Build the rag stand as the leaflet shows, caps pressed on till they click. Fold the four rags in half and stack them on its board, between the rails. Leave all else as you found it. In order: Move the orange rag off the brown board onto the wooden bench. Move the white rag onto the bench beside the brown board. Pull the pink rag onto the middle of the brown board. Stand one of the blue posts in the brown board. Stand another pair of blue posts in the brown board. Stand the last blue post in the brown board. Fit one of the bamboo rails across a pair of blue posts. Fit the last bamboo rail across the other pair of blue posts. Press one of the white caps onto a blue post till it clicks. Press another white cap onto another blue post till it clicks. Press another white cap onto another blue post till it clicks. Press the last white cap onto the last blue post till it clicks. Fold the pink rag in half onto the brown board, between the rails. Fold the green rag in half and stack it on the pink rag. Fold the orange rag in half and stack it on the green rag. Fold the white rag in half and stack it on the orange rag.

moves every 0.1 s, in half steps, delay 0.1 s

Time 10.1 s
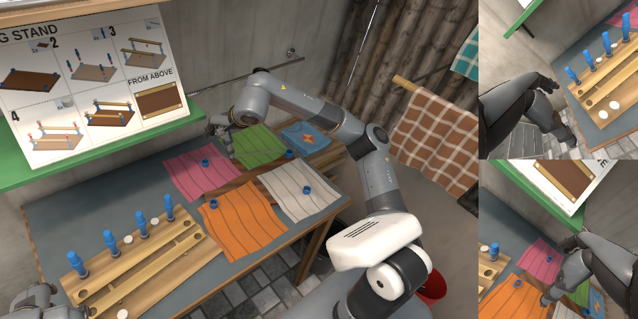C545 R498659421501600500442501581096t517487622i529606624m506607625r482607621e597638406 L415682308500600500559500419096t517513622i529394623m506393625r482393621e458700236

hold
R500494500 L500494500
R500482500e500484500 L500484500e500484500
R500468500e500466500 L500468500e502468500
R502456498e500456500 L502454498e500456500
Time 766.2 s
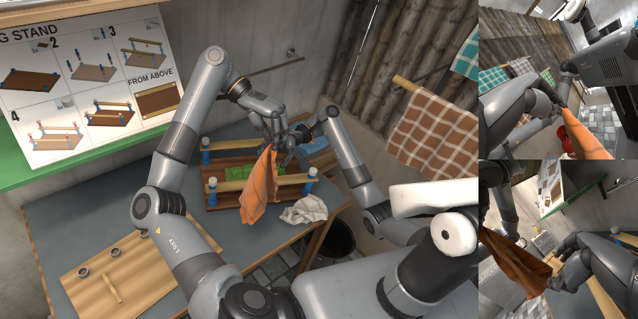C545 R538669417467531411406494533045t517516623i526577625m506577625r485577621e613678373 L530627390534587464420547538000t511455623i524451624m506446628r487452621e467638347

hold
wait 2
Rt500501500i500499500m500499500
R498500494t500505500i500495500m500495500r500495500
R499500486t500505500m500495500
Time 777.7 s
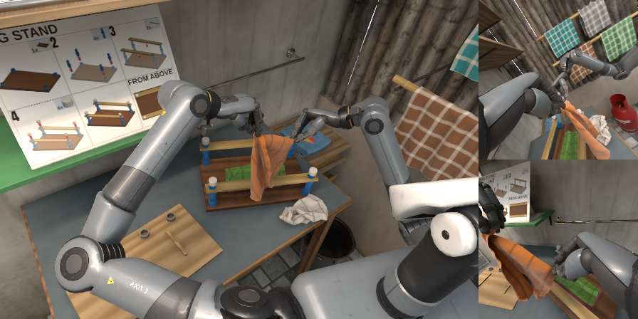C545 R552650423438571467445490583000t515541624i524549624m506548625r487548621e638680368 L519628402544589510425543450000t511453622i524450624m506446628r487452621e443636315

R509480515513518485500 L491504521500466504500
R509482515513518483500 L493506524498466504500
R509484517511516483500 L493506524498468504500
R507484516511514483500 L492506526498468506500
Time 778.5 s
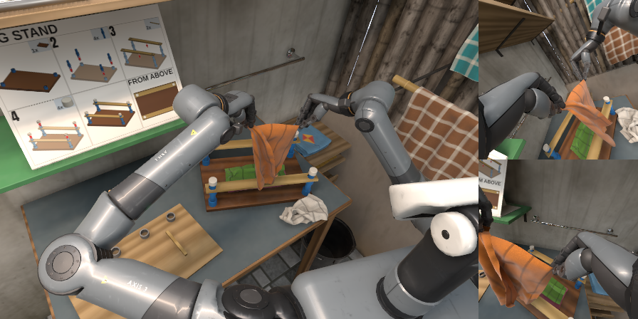C545 R556643432453588495463486592000t515541624i524549624m506549625r487548621e640669375 L515631413529592526455537418000t511453622i524450624m506446628r487452621e442628311

R505490518511512479500 L498512532494468508500
R505490518511510479500 L498512534496468508500
R505490518511510477500 L498510534496468508500
R507492520511510477500t506529486 L498512536494468508500
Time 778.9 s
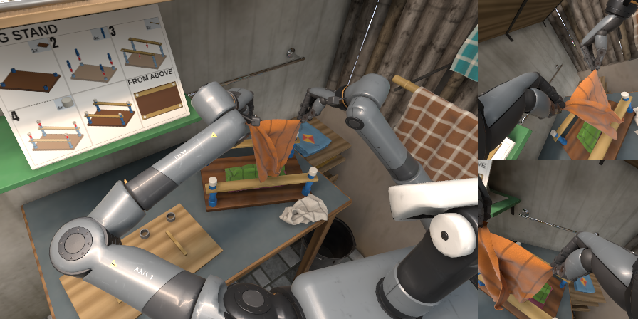C545 R557641436468594506469483593000t515542623i524549625m506549626r487548621e640662380 L514633420517595527474531408000t512453622i524450624m506446628r487452621e445626318

R504494524509510479500 L498514538493470510500
R504494530509510479500 L495514542493468510500
R502500538509510479500 L493516550494470508500
R499504546509508483500 L493520556494472508500
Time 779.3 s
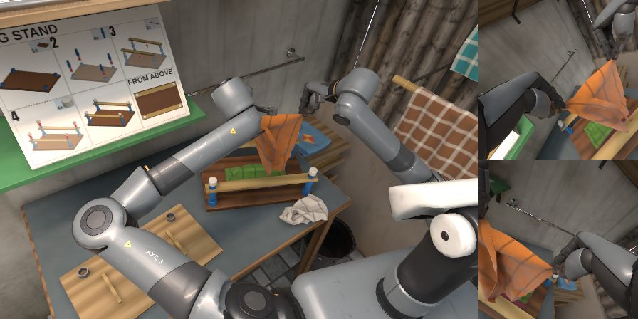C545 R559640442485598515473481594000t515542623i524549625m506550626r487548621e637655384 L513636429506597524495525403000t512453622i524450624m506446628r487452621e450626329

R495510550507506488500 L490524560496480506500
R495514550 L488524561498488504500e532496536
R493516546 L486522557e528500530
R494514540 L489516549e523508523
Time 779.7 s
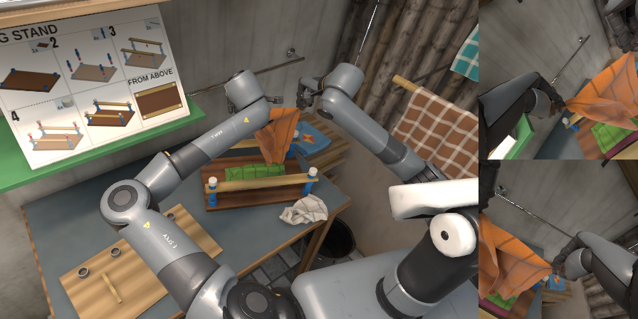C545 R558641452495598520475480595000t515542623i524549625m506550626r487548621e634651386 L511641441498598521510521403000t512453622i524450624m506446628r487452621e458626339

R496510530 L490514535e515504515
R497508520 L491510523e509500509
L493504512e504504504
R500500502
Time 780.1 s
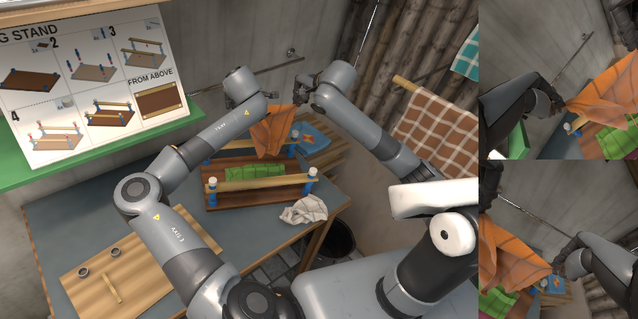C545 R557644459495598520475479595000t515542623i524549625m506550626r487548621e631651387 L509644450498598520510521403000t512453622i524450624m506446628r487452621e462626343

L498498498500500500500
hold
L498500500
R502500500500500500500
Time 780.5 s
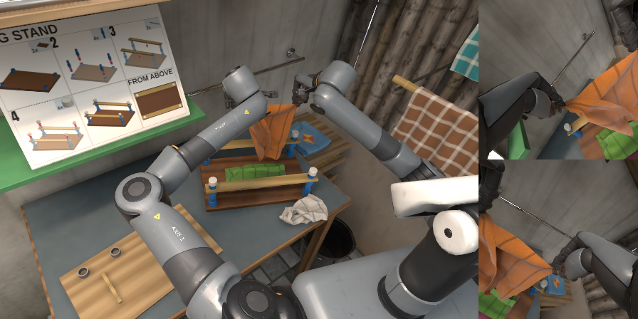C545 R557644459495598520475479595000t515542623i524549625m506550626r487548621e632650386 L509644450498598521510521403000t512453622i524450624m506446628r487452621e462627344

hold
hold
hold
hold
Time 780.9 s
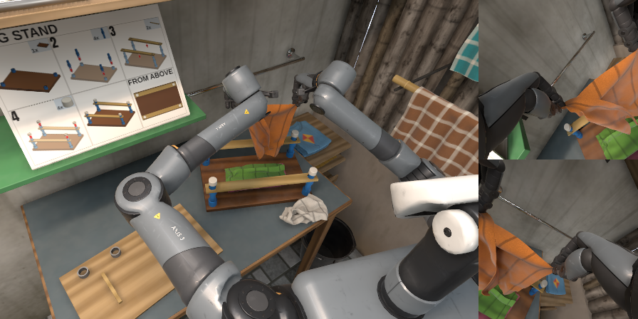C545 R557644460495598520475479595000t515542623i524549625m506550626r487548621e632650386 L509644450498598521510521403000t512453622i524450624m506446628r487452621e462627344

hold
hold
hold
hold
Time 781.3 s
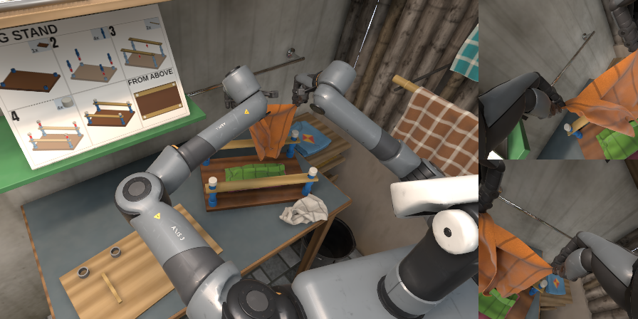C545 R557644460495598520475479595000t515542623i524549625m506550626r487548621e632650386 L509644450498598521510521403000t512453622i524450624m506446628r487452621e462627344

hold
hold
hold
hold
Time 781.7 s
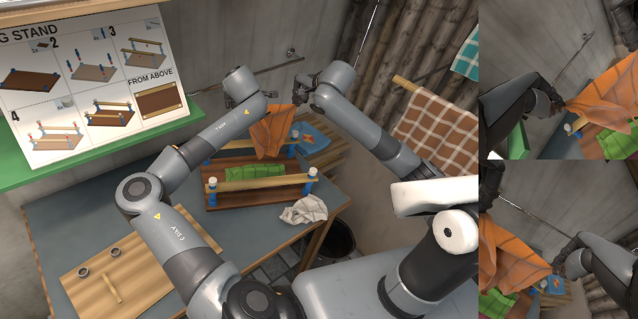C545 R557644460495598520475479595000t515542623i524549625m506550626r487548621e632650386 L509644450498598521510521403000t512453622i524450624m506446628r487452621e462627344

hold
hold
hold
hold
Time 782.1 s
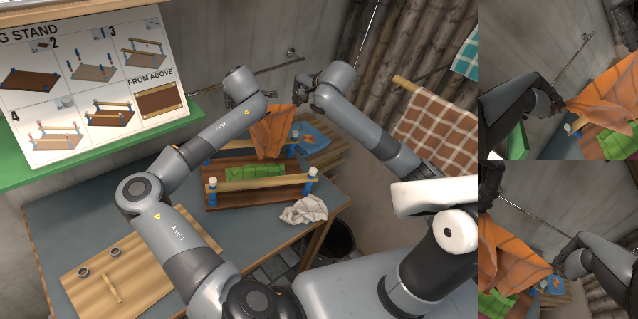C545 R557644460495598520475479595000t515542623i524549625m506550626r487548621e632650386 L509644450498598521510521403000t512453622i524450624m506446628r487452621e462627344

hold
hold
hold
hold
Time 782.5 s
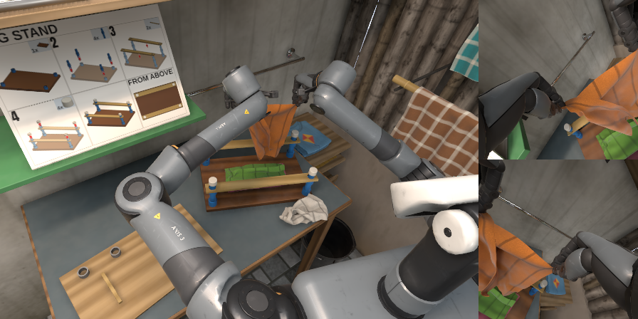C545 R557644460495598520475479595000t515542623i524549625m506550626r487548621e632650386 L509644450498598521510521403000t512453622i524450624m506446628r487452621e462627344

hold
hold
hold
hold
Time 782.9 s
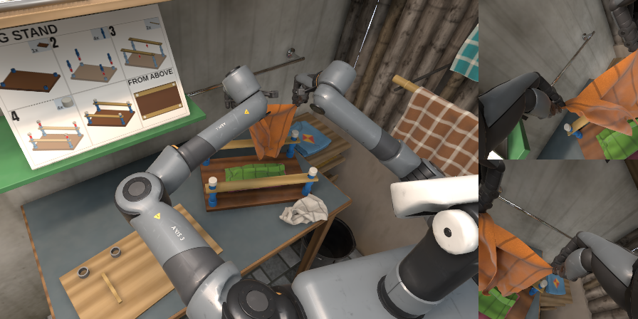C545 R557644460495598520475479595000t515542623i524549625m506550626r487548621e632650386 L509644450498598521510521403000t512453622i524450624m506446628r487452621e462627344

R500500492498496506500 L499496492502502500500
R499500484495492512500 L499488484504502498500
R498502476491486517500 L498480476506504498500
R496500470489482521500 L498476472506504498500
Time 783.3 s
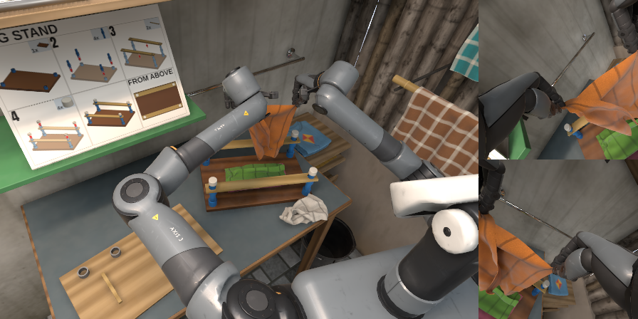C545 R557644458491598519473480594000t515542623i524549625m506550626r487548621e633651386 L509643449498598522510522403000t512453622i524450624m506446628r487452621e461627342

R494500466489482523500 L500476470506504496500
R494502468487482523500 L500476468506504496500
R492506473487480523500 L502476468508504497500
R491508477485478521500 L502476470508504497500
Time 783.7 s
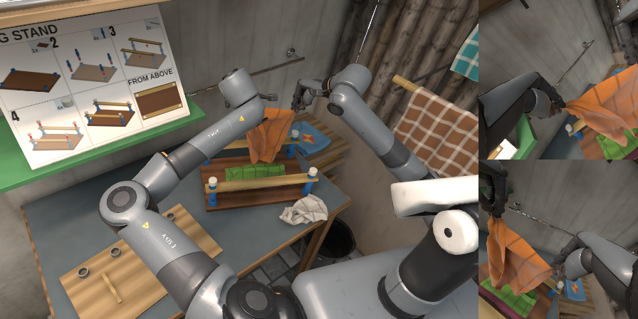C545 R555644451473596508464483592000t515542623i524549624m506549626r487548621e636657383 L509638443501596527508527404000t512453622i524450624m506446628r487452621e456627337

R491508479485478521500 L504478470506506496500
R491510481483480519500 L506476468506506496500
R491512483483480517500 L510480469506504496500
R491514485483478517500 L510482469506504496500
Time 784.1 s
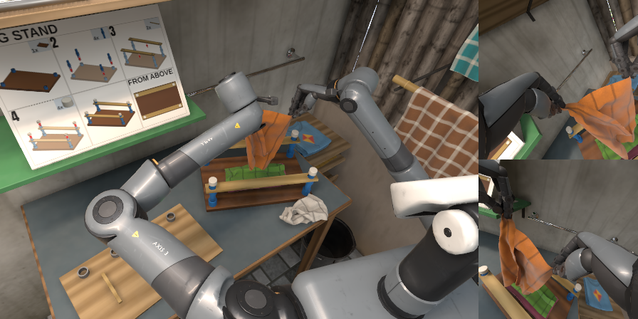C545 R552646446459591492452487587000t515542623i524549624m506549626r487548621e637661380 L510633437504594533505533406000t512453622i524450624m506446628r487452621e452626332

R491514485483478517500 L512482469506506496500
R489516487483478517500 L514484469504506496500
R489518489483478517500 L516486469504504496500e489492481
R489518489483478515500 L520488469506504496500
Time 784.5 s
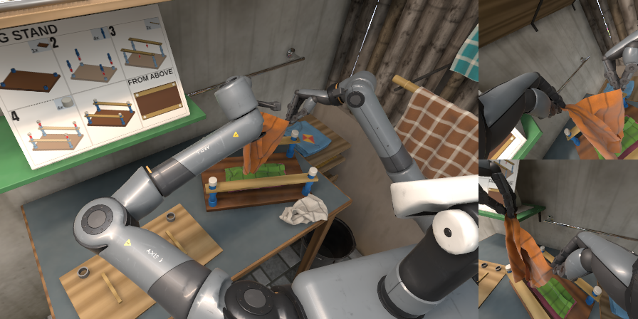C545 R550649442451583473440491579000t515542623i524549624m506549626r487548621e635664379 L513629430508592537502537407000t512453622i524450624m506446628r487452621e449627328

R489518489483478515500 L520488469506506496500
R489516489483476515500 L520488469504506496500
R489516489483476515500 L518488469504506496500
R489516489483478515500 L520490469504506496500
